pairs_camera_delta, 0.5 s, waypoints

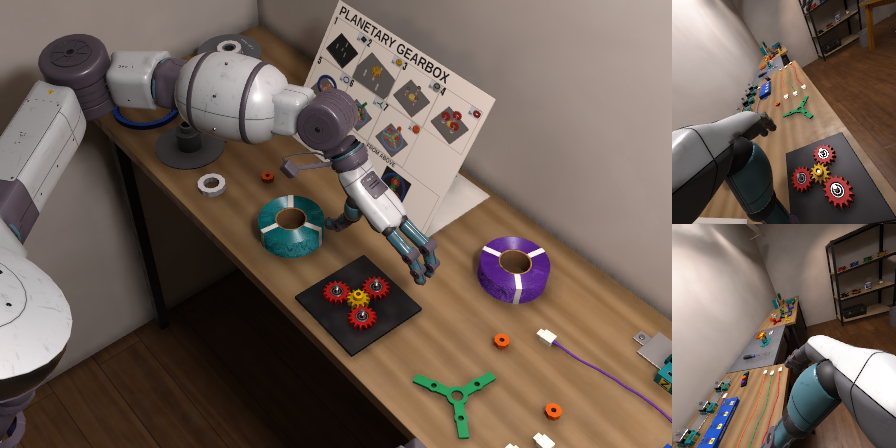R 216 366 854, 65 12 75, 54 62 -57, 119, tips 21 -14 152, 30 130 154, 6 130 155. L 68 52 1400, 2 71 70, -77 -43 46, 119, tips 21 41 132, 30 -156 134, 6 -157 135. Base. Camera 1143, 0 -69 -72

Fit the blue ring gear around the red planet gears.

R: position x=-1 y=-1 z=+0 rotation rx=+0.0 ry=+0.1 rz=+0.0 | L: position x=-78 y=-66 z=+49 rotation rx=+3.9 ry=-5.2 rz=-18.3 thumb thumb_x=+0 thumb_y=-6 thumb_z=+5 index index_x=+0 index_y=+7 index_z=+6 middle middle_x=+0 middle_y=+6 middle_z=+5 | base forward=+0 left=+0 turn_left=+0.0
